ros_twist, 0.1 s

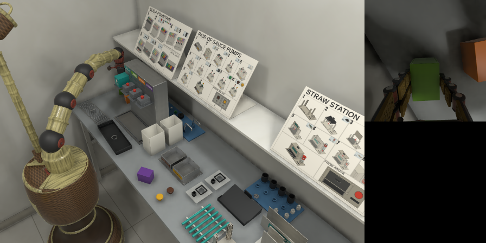R 709 451 59, -1 0 -100, -42 -91 1, 53. Base. Camera -141 -1387 1398, 46 60 -65, 79 -62 -2

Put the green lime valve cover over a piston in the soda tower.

twist: {linear: {x: -0.067, y: -0.045, z: 0.114}, angular: {x: 0.00, y: -0.19, z: 0.06}}
gripper: {position: 0.048}
cmd_vel: {linear: {x: 0.000, y: 0.000}, angular: {z: 0.00}}
